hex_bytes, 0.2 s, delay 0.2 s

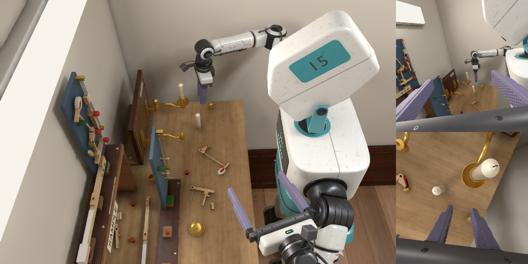R -53 1149 1151, -9 100 1, -23 -3 97, 40. L 99 809 492, -35 7 94, 94 5 34, 128. Base. Camera 1275, -5 77 64, 100 6 0

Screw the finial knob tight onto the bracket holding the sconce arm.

75087F8DB82E7A579BADA800800800800800800000800800800
